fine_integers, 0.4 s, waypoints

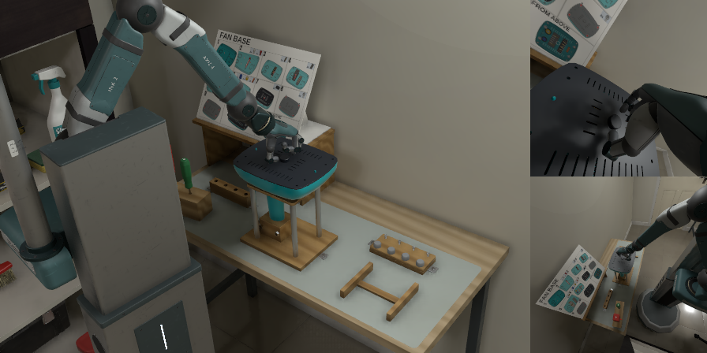R -43 -512 286, -3 -2 -100, -19 -98 2, 25, tips 16 19 107, 17 74 108, 6 44 67. Base. Camera -1174 453 1194, 66 -52 -54, -65 -75 -7
-4299,-51248,28550,31071,-3016,-412,2506,1627,1877,10744,1656,7374,10768,610,4391,6682,0,0,0

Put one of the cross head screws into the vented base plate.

-4318,-51315,31071,31056,-3017,-417,2390,1616,1963,10606,1627,7357,10718,609,4355,7356,0,0,5
